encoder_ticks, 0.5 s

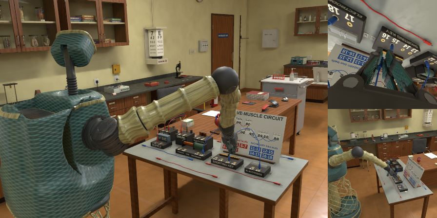R joints 125 39 23 99 -100 -19 53, 881 -342 134, 55 12 -82, -22 98 0, 11. Torso joints 679. Base. Camera -622 -1144 817, 72 65 -24, 66 -75 -4
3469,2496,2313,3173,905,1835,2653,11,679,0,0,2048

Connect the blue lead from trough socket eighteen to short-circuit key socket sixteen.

3433,2497,2324,3150,848,1861,2688,6,679,0,0,2048
